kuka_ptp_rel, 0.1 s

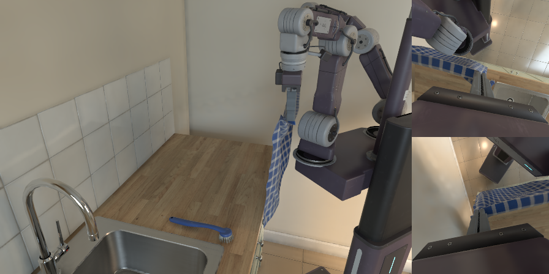R joints -23 23 50 0 104 -22, 414 -36 426, 4 2 -100, -71 70 -1, 2. L joints 105 -13 96 0 105 -60, 15 362 426, 4 -12 -99, -70 70 -11, 3. Torso joints 776. Camera -604 945 744, 81 -40 -43, -45 -89 -1

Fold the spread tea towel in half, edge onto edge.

R: GRIP(1.2)
L: GRIP(4.0)
